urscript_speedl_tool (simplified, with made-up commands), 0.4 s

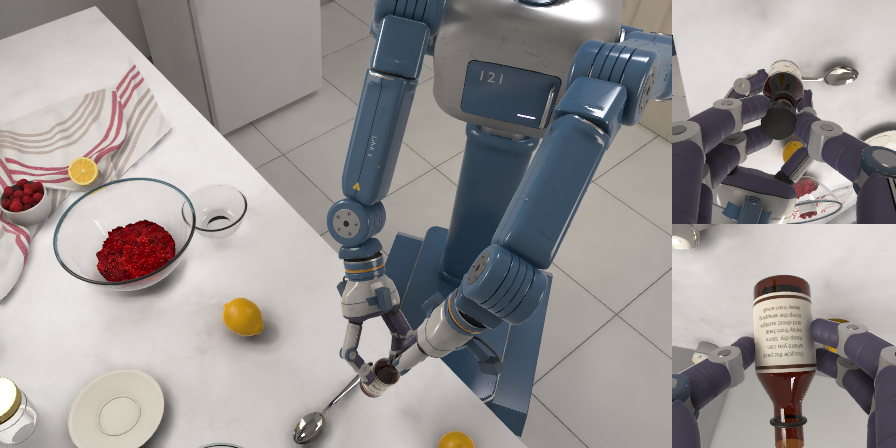R 64 888 464, 16 74 -65, 83 26 50, 33, tips 0 -25 145, 12 24 146, -12 26 146. L 100 811 446, -37 92 13, -66 -17 -73, 13, tips 0 14 145, 12 -17 146, -12 -15 146. Camera 1887, 0 76 65, 100 0 0

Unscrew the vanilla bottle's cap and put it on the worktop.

right: speedl(in_tool([0.024, -0.039, -0.022, 0.01, -0.02, -0.07]), a=5)
right: rq_move(217)
right: set_thumb([0.000, 0.000, 0.000])
right: set_index([0.000, 0.000, 0.000])
right: set_middle([0.000, 0.000, 0.000])
left: speedl(in_tool([0.002, -0.002, -0.045, 0.00, 0.00, 0.00]), a=5)
left: rq_move(255)
left: set_thumb([0.000, 0.000, 0.000])
left: set_index([0.000, 0.000, 0.000])
left: set_middle([0.000, 0.000, 0.000])
